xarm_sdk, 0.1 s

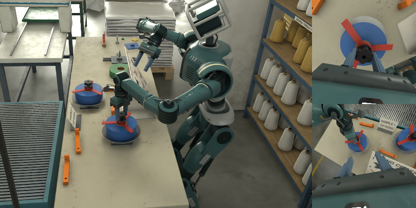R 378 8 336, 49 39 -78, 61 -79 -1, 66. L 487 172 147, 0 0 -100, -73 -68 1, 44. Base. Camera 567 1613 1139, -14 -83 -54, -99 14 6
right.set_servo_cartesian([378.3, 8.3, 335.5, -179.1, -38.8, 37.3])
right.set_gripper_position(508)
left.set_servo_cartesian([487.1, 171.8, 146.8, 179.7, 0.1, -46.9])
left.set_gripper_position(340)
base.move(0.0, 0.0, 0.0)

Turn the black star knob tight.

right.set_servo_cartesian([378.2, 8.3, 335.6, -179.1, -38.8, 37.3])
left.set_servo_cartesian([486.6, 170.8, 147.0, 180.2, -0.9, -72.9])
left.set_gripper_position(264)
base.move(-0.1, 0.1, 0.0)
